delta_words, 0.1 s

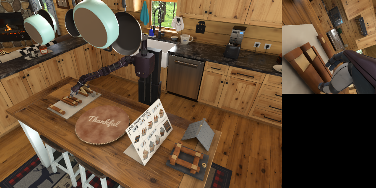R -691 1051 1478, -42 91 0, -49 -23 -84, 39, tips 13 13 105, 20 65 105, 5 65 106, -9 34 55, -18 32 50. Base. Camera 2043, -1 58 82, 100 1 0

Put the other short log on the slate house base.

R down 2 tipaway 0 close 1t500500500i500500500m500500500r500500500l500500500 B500500500
